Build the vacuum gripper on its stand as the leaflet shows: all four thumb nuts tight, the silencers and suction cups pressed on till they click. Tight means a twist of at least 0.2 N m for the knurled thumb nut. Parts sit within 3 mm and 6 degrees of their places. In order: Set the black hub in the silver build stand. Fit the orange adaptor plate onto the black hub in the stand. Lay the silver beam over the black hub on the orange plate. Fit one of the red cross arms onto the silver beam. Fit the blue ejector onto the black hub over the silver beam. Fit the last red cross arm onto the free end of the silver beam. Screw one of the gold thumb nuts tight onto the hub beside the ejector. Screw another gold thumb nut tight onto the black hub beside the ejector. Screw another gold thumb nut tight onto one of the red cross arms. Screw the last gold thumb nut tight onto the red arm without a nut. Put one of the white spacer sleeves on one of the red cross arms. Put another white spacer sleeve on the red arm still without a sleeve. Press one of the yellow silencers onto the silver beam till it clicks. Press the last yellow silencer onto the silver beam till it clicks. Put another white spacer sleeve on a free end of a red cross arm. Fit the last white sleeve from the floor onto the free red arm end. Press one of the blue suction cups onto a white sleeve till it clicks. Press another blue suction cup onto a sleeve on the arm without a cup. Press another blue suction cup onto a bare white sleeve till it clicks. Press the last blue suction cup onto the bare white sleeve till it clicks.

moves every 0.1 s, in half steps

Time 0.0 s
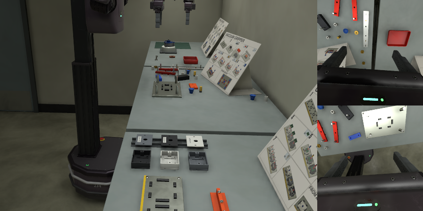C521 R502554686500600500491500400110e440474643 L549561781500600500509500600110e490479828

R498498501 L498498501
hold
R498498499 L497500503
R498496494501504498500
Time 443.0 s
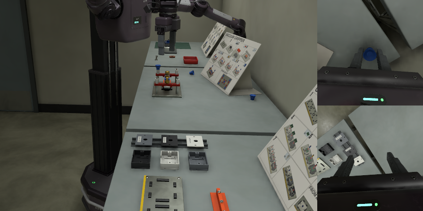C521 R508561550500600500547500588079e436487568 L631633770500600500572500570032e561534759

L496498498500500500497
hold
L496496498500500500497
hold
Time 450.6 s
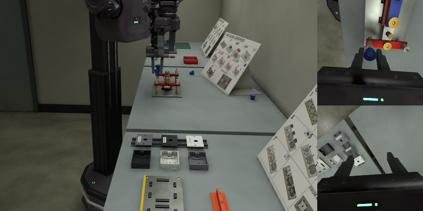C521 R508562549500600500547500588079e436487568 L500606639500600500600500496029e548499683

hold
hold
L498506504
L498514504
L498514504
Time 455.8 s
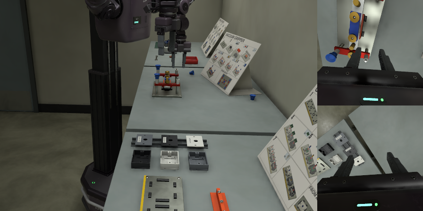C521 R508562549500600500547500588079e436487568 L530602654499600500599501512042e559495709

L571512541501480499500
L554512530500482500500
L536510522500486500500
L518506511500492497500
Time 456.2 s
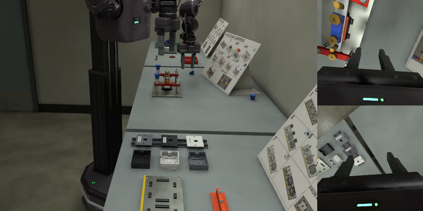C521 R508562549500600500547500588079e436487568 L541605660499600500597501524042e563497720

hold
L499498501500500500500
L497498503
B500500501
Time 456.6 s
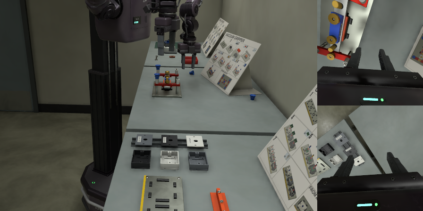C521 R508562549500600500547500588079e436487568 L541605660500600500597500524042e563497720

B501498506
B502494516
B503489528
B504484538
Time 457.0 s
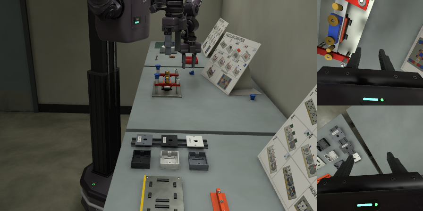C521 R516561550500600500541500591079e441487565 L541605663500600500595500530042e560497723

B505480548
B507477556
B508475564
B508473569
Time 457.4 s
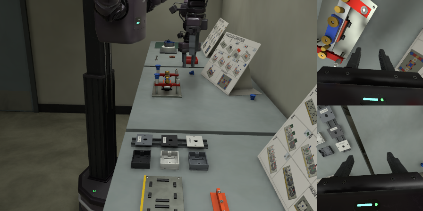C521 R537562553500600500524500597079e460487555 L542605669500600500588500547042e551497731

B509471573
B509469576
B509469577
B509470575
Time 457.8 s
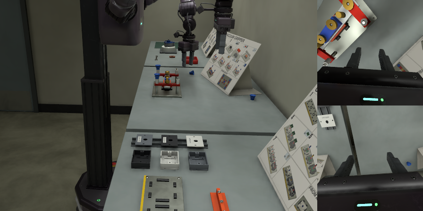C521 R563562564500600500501500600079e487487547 L541605677500600500575500566042e535497740

B509472572
B509473568
B508475563
B506478554
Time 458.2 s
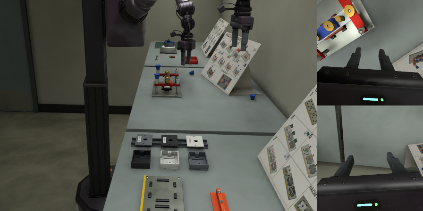C521 R584562578500600500480500598079e514487547 L539605684500600500560500580042e519497745

B505482545
B504486535
B502490525
B501495514
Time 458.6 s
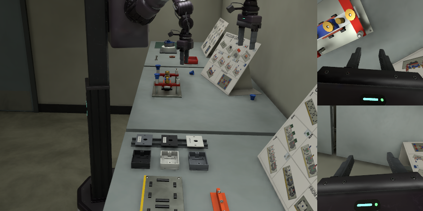C521 R593562586500600500471500596079e528487548 L537605687500600500552500586042e511497746

hold
hold
hold
hold
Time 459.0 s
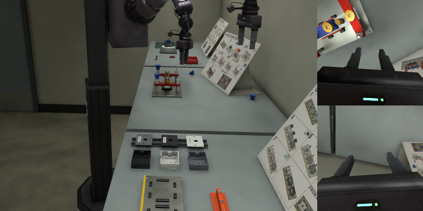C521 R593562587500600500471500596079e529487548 L537605688500600500551500586042e510497746

hold
L505502518500494500500
L510504537500488500503
L517508557500488500500
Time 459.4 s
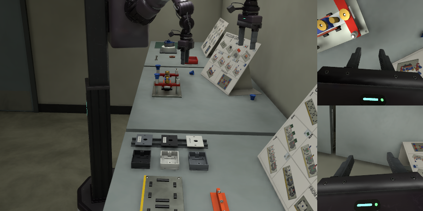C521 R593562586500600501471500596079e529487548 L539606693500600500547500588042e509498748

L524510573500490500500
L527512584500492500500
L529512588500492498500e467532544
L529514590500494498500e465546548
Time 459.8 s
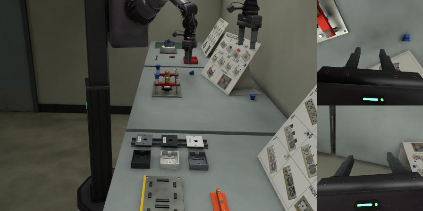C521 R593562587500600500471500596079e529487548 L546608711500600500541500591045e501503757

L527516592500496500500e472538534
L529516590e479526523
L529516586e485526517
L524518577502498500500e489524513
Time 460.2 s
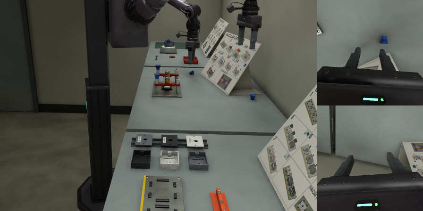C521 R593562587500600500471500596079e529487548 L553612731500600499540501592045e495510764

L520518565
L513518547
L508514529
L503508514e502514502
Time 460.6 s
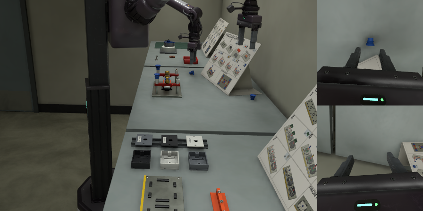C521 R593562587500600500471500596079e529487548 L556616740499600500539500592045e494513765

hold
hold
hold
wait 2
L498500498
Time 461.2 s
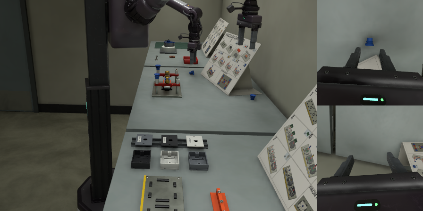C521 R593562587500600500471500596079e529487548 L556616740500600500539500592045e494514766

hold
hold
hold
L496514498500498498500
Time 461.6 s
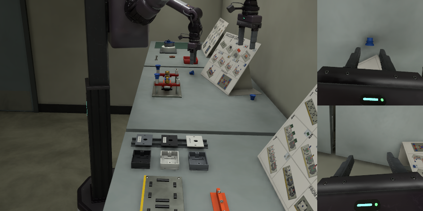C521 R593562587500600500471500596079e529487548 L556617740500600500539500592045e494514766

L496532498
L498546498498498500500
L500552500
L498548500
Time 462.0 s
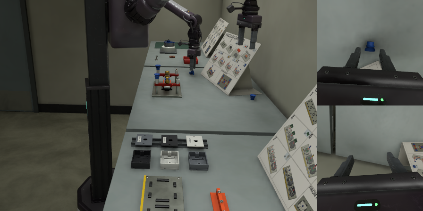C521 R593562587500600500471500596079e529487548 L556628740500600499538501593045e497519765

L498536500
R496498500 L498526498
L496522498e506522498
L498512500e504518498
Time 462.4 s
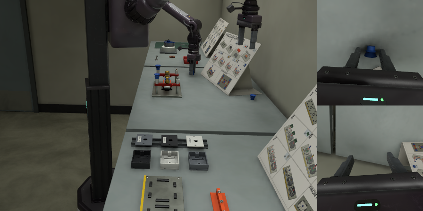C521 R593561587500600500471500596079e529487548 L556634739500600499538501593045e498523764

Le504506498
hold
L498498500500498500497
L496498500500498500496
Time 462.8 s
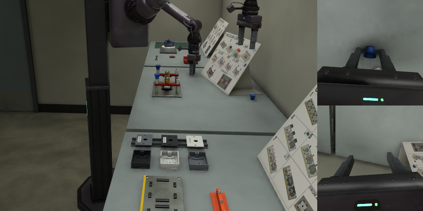C521 R593562587500600500471500596079e529487548 L556634740500600499537501593045e498524765

hold
L498498500
L498500500500502500497
hold
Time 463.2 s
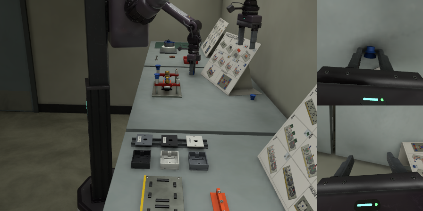C521 R593562587500600500471500596079e529487548 L556634740500600499538501593038e498524765

L498498500500500500497
hold
L498498500500500500497
hold
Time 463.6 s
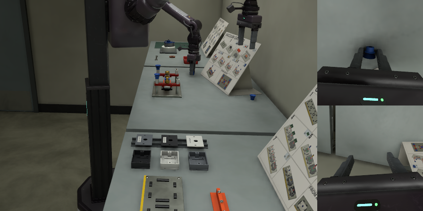C521 R593562587500600500471500596079e529487548 L556634740500600499537501593032e498524765

L498498500500500500497
hold
L498498500500500498497
hold
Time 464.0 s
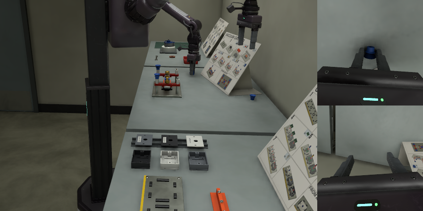C521 R593562587500600500471500596079e529487548 L556634740500600499537501593027e498524765

hold
hold
L498478500500500500497
L498456500500500500496
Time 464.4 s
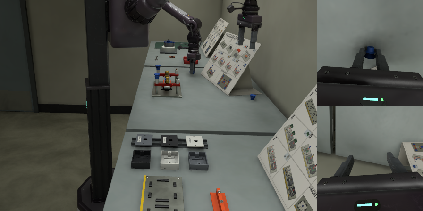C521 R593562587500600500471500596079e529487548 L556630740501600499537500593025e497523765

L498442500500504500508
L496442498500514500500
L496456498502530500508
L496472498502544500500
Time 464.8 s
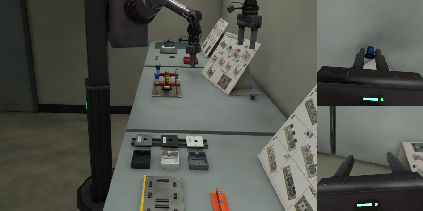C521 R593561587500600500471500596079e529487548 L556620739501600500552500585024e494518766

L496484498500550502500
L496488498500552500500e506482492
L496490498500552500500
L496490498500550500500
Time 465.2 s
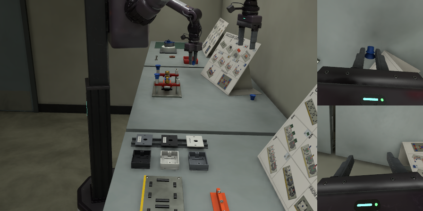C521 R593562587500600500471500596079e529487548 L555617739500600500581500558024e494515766

L494494498500550500500
L494496498500552500500e502504500
L496494498500552498500
L496496498500552500500
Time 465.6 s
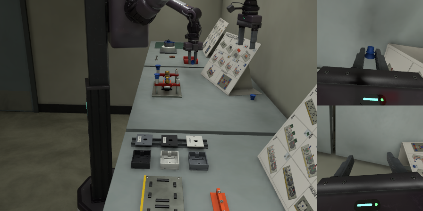C521 R593562587500600500471500596079e529487548 L555617738500600499598500522024e493514766

L496498498500552500500
L496498498500550498500
L496496498500550498500e502506500
L496496498502552500500
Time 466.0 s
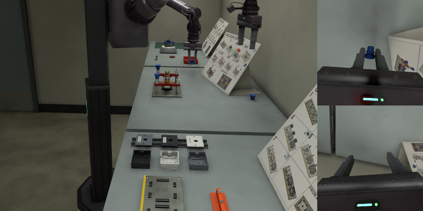C521 R593561587500600500471500596079e529487548 L554616738500600500598500482024e493514766

L496498498502552500500
L496500496500552500500
L494500496500552500500
L496498498500552500500e502506500
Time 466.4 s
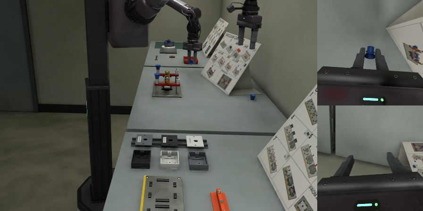C521 R593562587500600500471500596079e529487548 L554616737500600500583500445024e494513766

L496498498500552500500
L494500500500552500500
L496500498500552498500
L496500498500550498500
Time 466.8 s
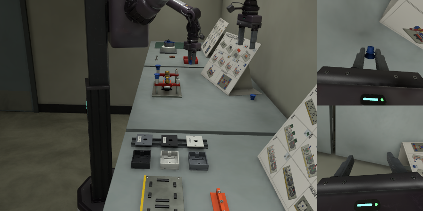C521 R593562587500600500471500596079e529487548 L554617737500600500555500416024e494513766

L496500498500550500500e504504498
L496502496500552500500e504514500
L496504498500552500500
L494504498500552500500
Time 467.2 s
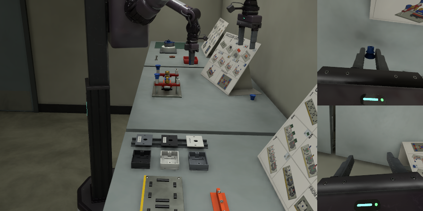C521 R593562587500600500471500596079e529487548 L553617736500600500518500402024e493514766

L496504498500552500500
L496506498500552500500e506508498
L496508498500550500500
L494514498500550500500e506510498
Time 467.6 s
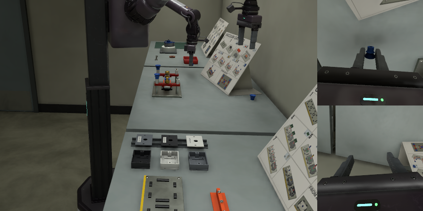C521 R593562587500600500471500596079e529487548 L553619736500600500479500402024e494515766

L496524498500546498500
L496534498500536498500
L498542500500520500500
L498544500e514530495
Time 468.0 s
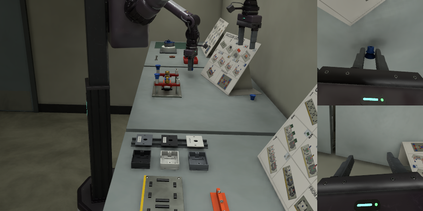C521 R593562587500600500471500596079e529487548 L552628735500600500457500410024e496518765

L498534500e508532498
L498522500e506522498
L498516500e506512498
L496514500500500500518e506514496
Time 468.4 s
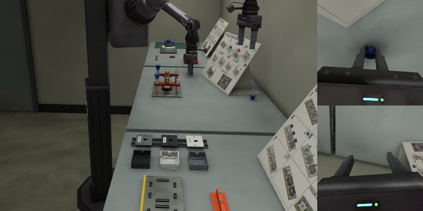C521 R593561587500600500471500596079e529486548 L552633735500600500457500409024e497523765

L498508500e508506494
Le506502496
hold
hold
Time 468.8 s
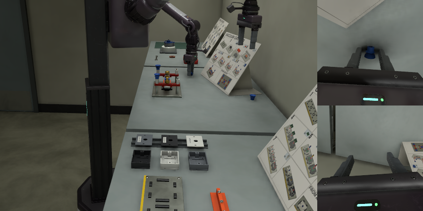C521 R593562587500600500471500596079e529487548 L552634735500600500457500410042e497524765

hold
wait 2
L498482500
L498462500500500500505
L498448500
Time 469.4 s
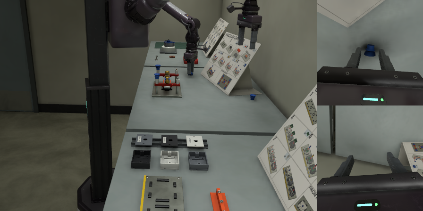C521 R593562587500600500471500596079e529487548 L552630735500600500457500410042e496522766

L498444500500500500506
L502452496
L506468496
L504484498
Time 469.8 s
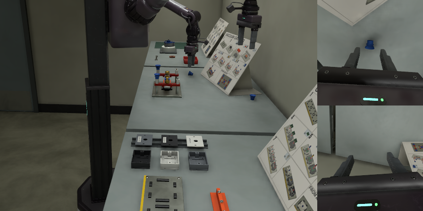C521 R593561587500600500471500596079e529487548 L553620735500600500457500410048e494518766

hold
L498498500
hold
hold
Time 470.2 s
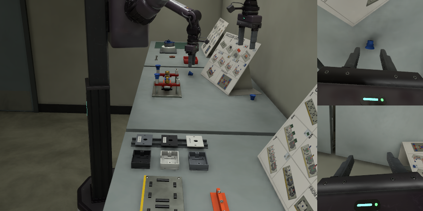C521 R593562587500600500471500596079e529487548 L554619735500600500457500410048e494518766

hold
hold
L498504500489502475500
L500508498477502453500
L496508500471502442500
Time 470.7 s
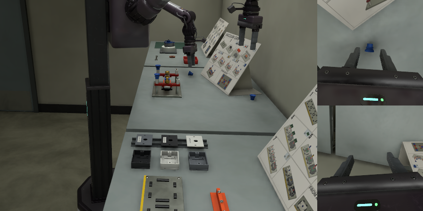C521 R593562586500600500471499596079e529487548 L554621734517598491456500410048e482521772

L496508500469502438500
L498516500469500438500
L500522500471500442500
L498532502482500461500
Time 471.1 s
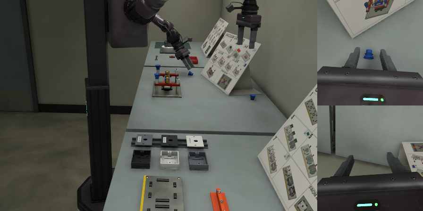C521 R592561587500600500471500596079e529487548 L554624734556577471455499411048e455529777

L498542504493500482500e500520498
L500540500
L498532498500500498497
L496514500500500498496
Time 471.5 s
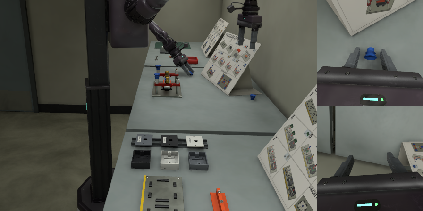C521 R593562587500600500471500596079e529487549 L554633735562572469455500411048e457533777

hold
L498498500
hold
L500500500500500500497
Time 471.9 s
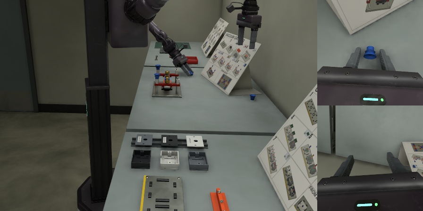C521 R592561587500600500471500596079e529487548 L554633735563571469455500411044e457533777

L498500500
L498498498500500500497
hold
L498498500500500500497
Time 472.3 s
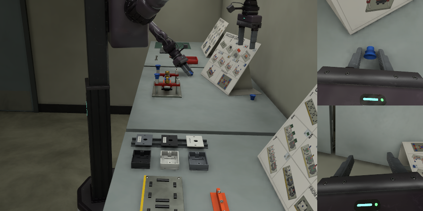C521 R593562587500600500471500596079e529487548 L554633735562571469455500411038e457533777

L498498500
L498498500500500500497
hold
L498498500500500500497
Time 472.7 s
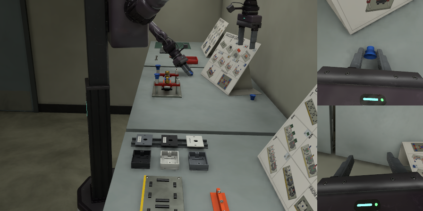C521 R593562587500600500471500596079e529487548 L554633735562572468455500411032e457533777

hold
L498498498500500500497
hold
hold
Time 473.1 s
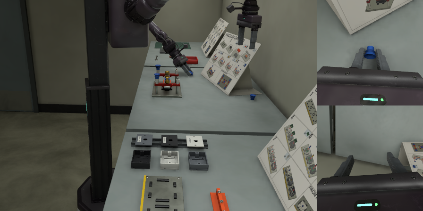C521 R593562587500600500471500596079e529487548 L554633735562572468455499411027e457533777

hold
L498498500502500500497
L498498500500500500496
L498498500500500500508
